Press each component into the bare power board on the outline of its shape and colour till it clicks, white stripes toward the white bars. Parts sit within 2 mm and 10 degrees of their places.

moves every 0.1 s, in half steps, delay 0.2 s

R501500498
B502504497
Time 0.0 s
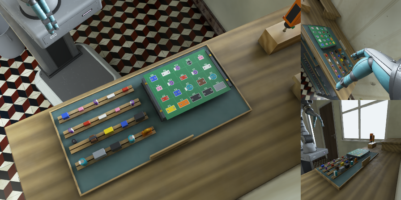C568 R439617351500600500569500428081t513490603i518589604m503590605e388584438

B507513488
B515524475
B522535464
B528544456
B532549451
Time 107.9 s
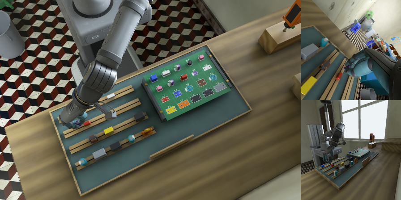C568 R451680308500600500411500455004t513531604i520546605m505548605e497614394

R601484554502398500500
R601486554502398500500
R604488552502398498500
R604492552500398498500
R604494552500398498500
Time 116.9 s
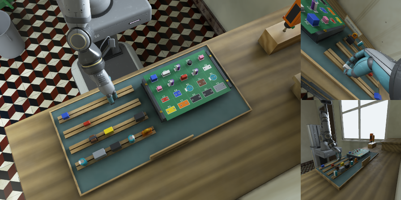C568 R470690333500600500545500411010t512527605i520550606m505550606e456584405

Rt501505498i500497498m500497498
R500496502t501511496i499496498m500496497
R502488502t502517494i498494497m499494496
R517472506i498493497
R538460512t501514495
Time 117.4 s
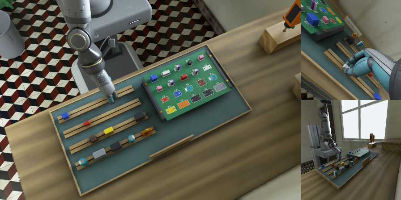C568 R470690333500600500545500411006t513529605i520548606m506548605e456584405

R565456520
R586458528
R592466529
R590472527
R585478524
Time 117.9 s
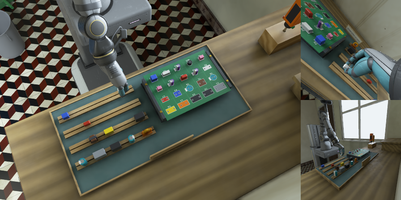C568 R481682336499600500545500411006t512530604i520548605m505548605e453582413

R585478524
R592480527500502498500
R600480529
R610482533
R619484537e551506511
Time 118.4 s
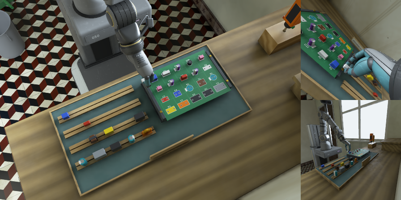C568 R500678342500600500545500411006t512530604i520548605m505548605e454581416

R625488538
R629490539
R627496538
R624502540
R613510536
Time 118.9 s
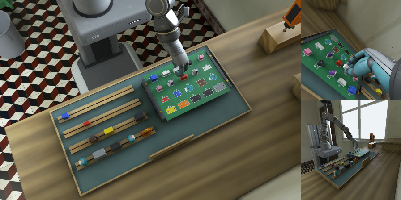C568 R525675350500600500545500411006t512530604i520548605m505548605e465583418

R597518532
R573526523
R548528516
R525526507
R510520502
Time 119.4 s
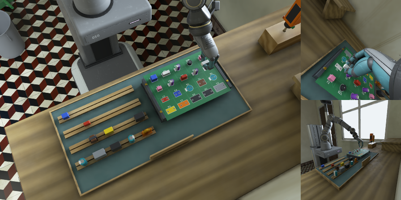C568 R546678357500600500545500411006t512530604i520548605m505548605e479588420

R502516498
hold
hold
hold
R498500500
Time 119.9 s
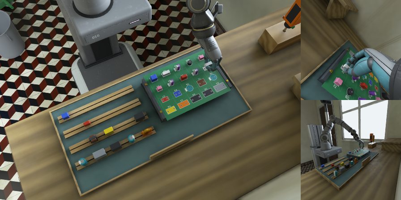C568 R548682358500600500545500411006t512530604i520548605m505548605e484591421

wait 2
R498500498
R499502496500504500500
R499506494500508500500
R499508496
R498510498
R498510498
R498510498
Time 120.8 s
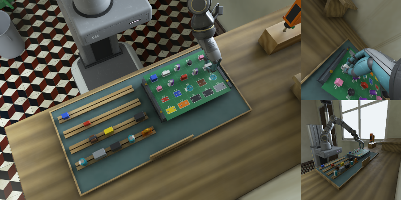C568 R548683357500600500542500409006t512530604i520548605m505548605e485592421

hold
R500502500
hold
hold
Rt501507498i499496499m500497499
R498498498t501500500i500499500m500499500
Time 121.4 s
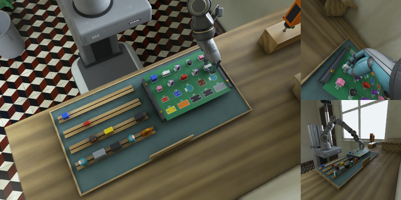C568 R548685357500600500542500409006t512530604i520548605m505548605e486592421

Rt500499500i500501500m500501500
Rt500499500i500502500m500502500
Rt500498500i500503500m500502500
R498498500t500498500i500503500m500503500
R498490500t500497500
R498482498t500499500i500502500m500502500
R502478490
R506480483
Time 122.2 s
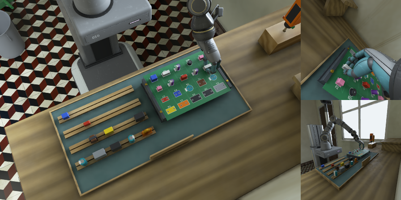C568 R548684357500600500542500409013t512526605i520552606m505552606e486592421

R506488479
R504498480
R503510486
R499520494
R498526498
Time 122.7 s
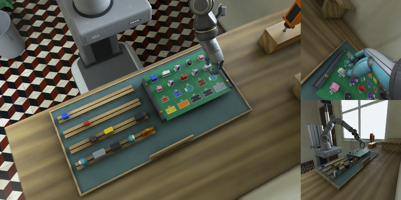C568 R550681354500600500542500409015t512525605i520553606m505553606e485592420

R496534499t501500500
R496534497t501500500
hold
hold
Rt502499501
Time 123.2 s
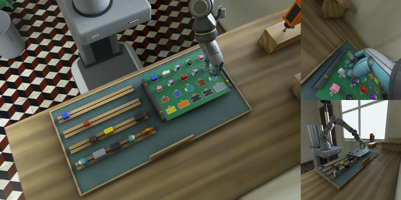C568 R550682354501600500542500409014t512526604i520553606m505553606e486593419

hold
R498532498
R498522498
R501502496
R486484489
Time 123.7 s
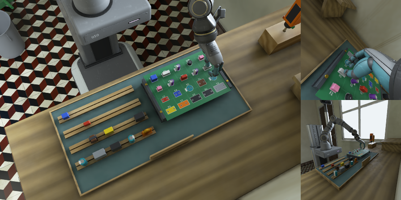C568 R549682354501600501542501409014t512526604i520553606m505553606e486593418

R460466477498500502500
R426458464
R396462452t499500500
R379474444500498500500t499499500i500502500m500502500
R373482441
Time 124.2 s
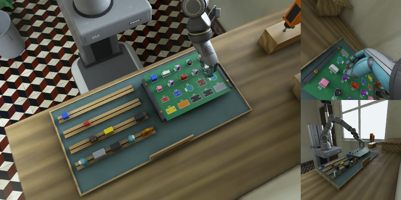C568 R542678350500600500542500409015t514525605i520553606m505553606e481590418

R369486440500498500500
R369490440
R369494440
R369496440500498500500
R370498438
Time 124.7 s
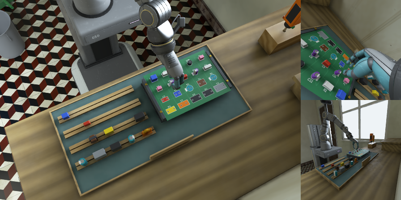C568 R516674338500600500543500410018t513524605i520555606m505555606e465584414

R368498438
R368500438500498502500
R368502438
R368504438
R368506438498498500500
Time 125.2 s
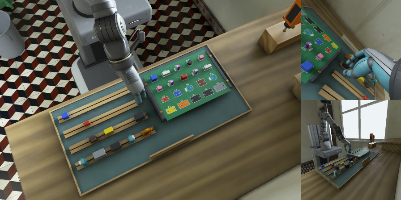C568 R489674326500600501544501410018t513524605i520555606m505555606e455582410

R373510441
R380512447500496500500
R397514454
R418514463
R444514474
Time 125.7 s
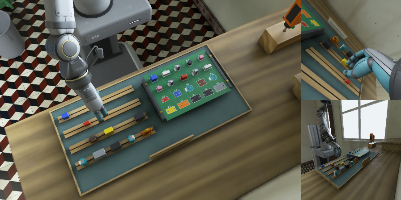C568 R462676314500600501545500411018t513524605i520555606m505555606e450585401

R466516485e498510479
R483514492
R495512497
R498508498
hold
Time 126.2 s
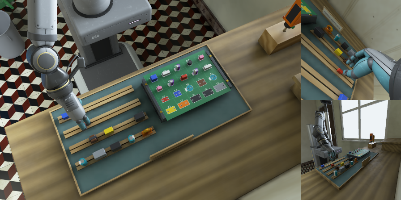C568 R453679309500600501546501411018t513524605i520555606m505555606e447587395

hold
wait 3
R500512500
R500526498
R500540498500498500500
R500546498
